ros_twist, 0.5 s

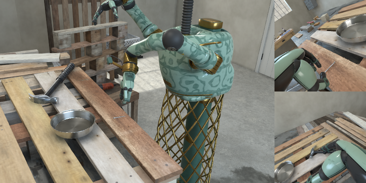R 377 -120 448, 43 66 -62, 67 -69 -27, 81, tips 13 -10 103, 18 89 104, 3 90 105. L 408 96 179, 24 -4 -97, -26 -96 -2, 7, tips 14 -25 90, 15 -53 92, 5 -37 62. Camera 830 920 674, -46 -78 -44, -87 50 3

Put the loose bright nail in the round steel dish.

right_twist: {linear: {x: 0.000, y: 0.000, z: 0.000}, angular: {x: 0.00, y: 0.00, z: 0.00}}
right_gripper: {position: 0.081}
right_thumb: {thumb_x: 0.000, thumb_y: 0.000, thumb_z: 0.000}
right_index: {index_x: 0.000, index_y: 0.000, index_z: 0.000}
right_middle: {middle_x: 0.000, middle_y: 0.000, middle_z: 0.000}
left_twist: {linear: {x: 0.023, y: 0.031, z: -0.042}, angular: {x: 0.03, y: 0.28, z: 0.21}}
left_gripper: {position: 0.007}
left_thumb: {thumb_x: 0.000, thumb_y: 0.000, thumb_z: 0.000}
left_index: {index_x: 0.000, index_y: 0.000, index_z: 0.000}
left_middle: {middle_x: 0.000, middle_y: 0.000, middle_z: 0.000}
